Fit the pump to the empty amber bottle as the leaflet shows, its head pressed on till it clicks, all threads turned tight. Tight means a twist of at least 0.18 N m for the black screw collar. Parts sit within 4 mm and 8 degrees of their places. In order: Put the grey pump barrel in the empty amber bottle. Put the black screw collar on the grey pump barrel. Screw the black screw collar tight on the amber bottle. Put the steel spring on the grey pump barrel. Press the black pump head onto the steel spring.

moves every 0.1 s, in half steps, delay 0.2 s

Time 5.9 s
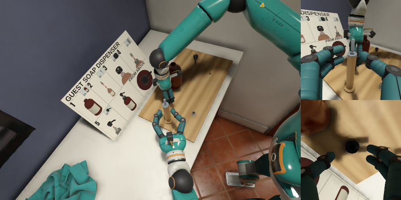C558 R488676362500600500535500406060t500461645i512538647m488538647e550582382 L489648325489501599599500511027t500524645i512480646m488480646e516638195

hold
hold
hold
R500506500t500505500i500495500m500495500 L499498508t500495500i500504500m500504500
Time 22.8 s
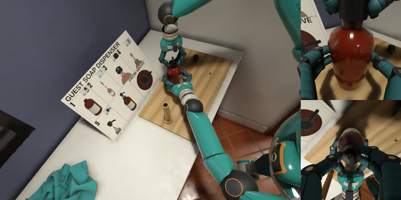C558 R499650387500600500594500534027t500477645i512521646m488521646e568562381 L500670387475524594597501526067t500542645i512459646m488458647e535645261

R500502500500466500500t500496500i500503500m500503500e513528536
R500502500500438500500i500504500m500504500e518538545
R500502500500416500500
R500500500500400500500t500499500
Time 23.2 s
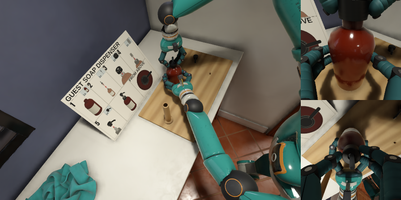C558 R499650387501600500587500549033t500474646i512524646m488524646e570567388 L500670387475524594597501526066t500542645i512459646m488458647e535645261

R500500498500394500500t500499500
R502500498500394500500i500501500m500501500
R502500500500394500500
R502500500500392500500
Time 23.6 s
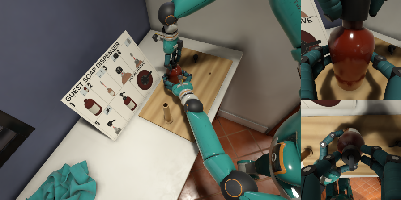C558 R500650387500600500520500598037t500472646i512527646m488527646e571572392 L500670387475524594597501526066t500542645i512459646m488458647e535645261

R500500500500392500500
R500500500500394500500
R502500500500394500500
R502500500500394500500
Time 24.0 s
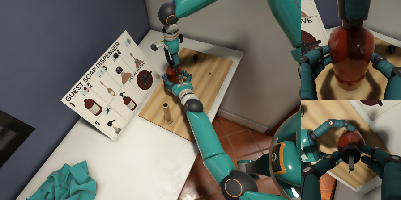C558 R500650387500600500451500587038t500472646i512527646m488527646e572574394 L500670387475524594597501526066t500542645i512459646m488458647e535645261

R502500500502392500500
R500500502502392500500
R500500502500394500500
R500500500500394500500
